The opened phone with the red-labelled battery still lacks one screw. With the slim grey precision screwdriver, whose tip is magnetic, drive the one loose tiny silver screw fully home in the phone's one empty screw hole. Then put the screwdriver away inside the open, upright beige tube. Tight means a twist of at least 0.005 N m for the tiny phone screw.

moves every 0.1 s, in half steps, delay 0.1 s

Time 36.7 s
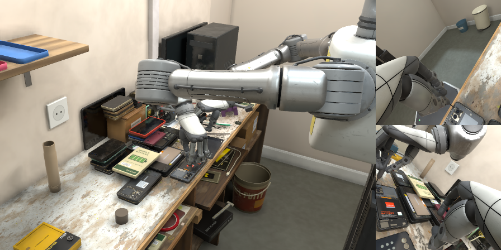C528 R518658539460591486414458472012t516531622i518571624m507547580r489544571e620594610 L511659489503600491445509583001t517457633i526441636m507440635r489435630e487576443

hold
hold
hold
hold
hold
hold
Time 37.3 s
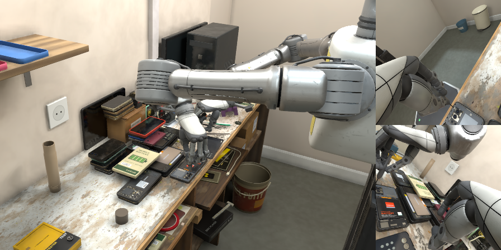C528 R518658539460591486414458472012t516531622i518571624m507547580r489544571e620594610 L510659489503600491445509583001t517457633i526441636m507440635r489435630e487576442

L500498497
L500496497
hold
hold
hold
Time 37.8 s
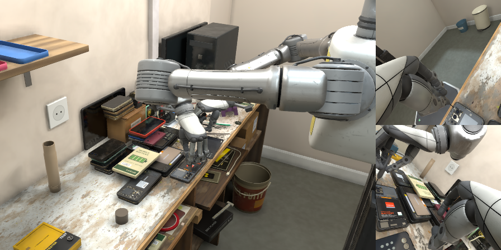C528 R518658539460591486414458472012t516531622i518571624m507547580r489544571e620594610 L510659489503600491445509583001t517457633i526441636m507440635r489435630e487576442

hold
L501500499
hold
L502502496
hold
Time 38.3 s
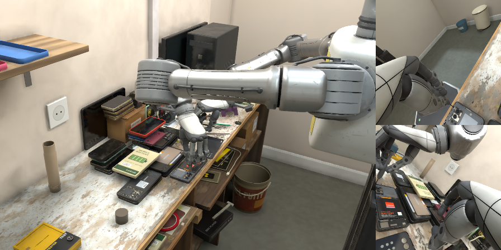C528 R518658539460591486414458472012t516531622i518571624m507547580r489544571e620594610 L510659489503600491445509583001t517457633i526441636m507440635r489435630e487576442

hold
hold
hold
hold
hold
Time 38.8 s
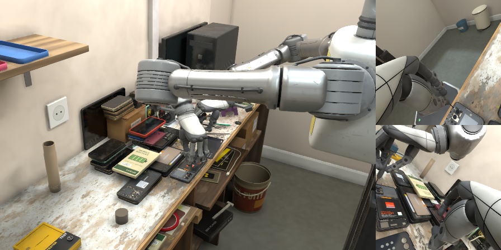C528 R518658539460591486414458472012t516531622i518571624m507547580r489544571e620594610 L510659489503600491445509583001t517457633i526441636m507440635r489435630e487576442

hold
hold
hold
hold
hold
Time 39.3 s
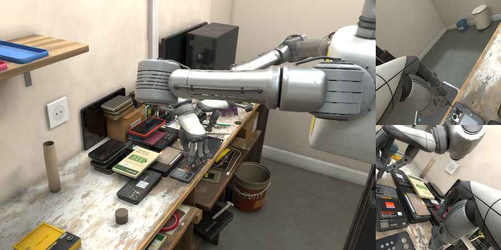C528 R518658539460591486414458472012t516531622i518571624m507547580r489544571e620594610 L510659489503600491445509583001t517457633i526441636m507440635r489435630e487576442

hold
hold
hold
hold
hold
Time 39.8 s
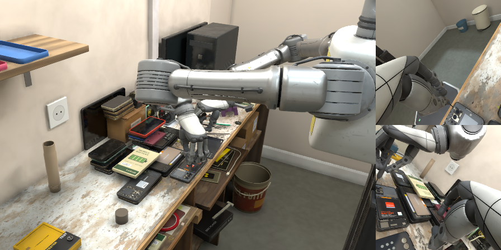C528 R518658539460591486414458472012t516531622i518571624m507547580r489544571e620594610 L510659489503600491445509583001t517457633i526441636m507440635r489435630e487576442

hold
hold
hold
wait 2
L501498499
L501496499
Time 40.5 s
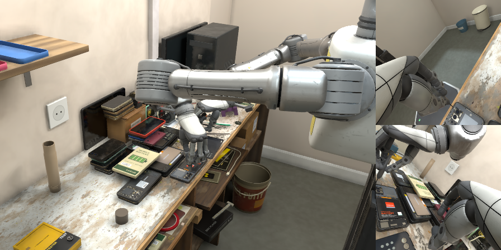C528 R518658539460591486414458472012t516531622i518571624m507547580r489544571e620594610 L510659489503600491445509583001t517457633i526441636m507440635r489435630e487576442

hold
hold
hold
hold
L500500497
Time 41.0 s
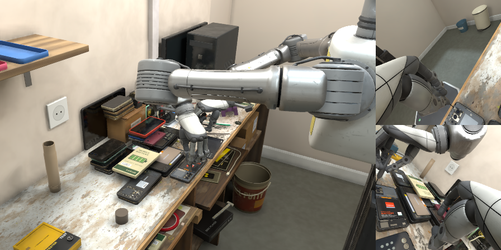C528 R518658539460591486414458472012t516531622i518571624m507547580r489544571e620594610 L511659489503600491445509583001t517457633i526441636m507440635r489435630e487576442

hold
L501502499
hold
hold
hold
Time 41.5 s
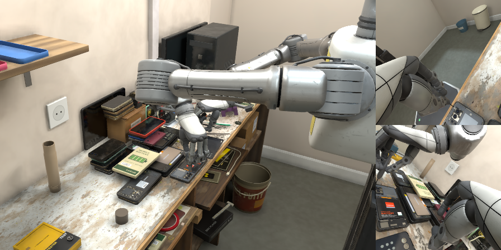C528 R518658539460591486414458472012t516531622i518571624m507547580r489544571e620594610 L511659489503600491445509583001t517457633i526441636m507440635r489435630e487576443

hold
hold
hold
hold
hold
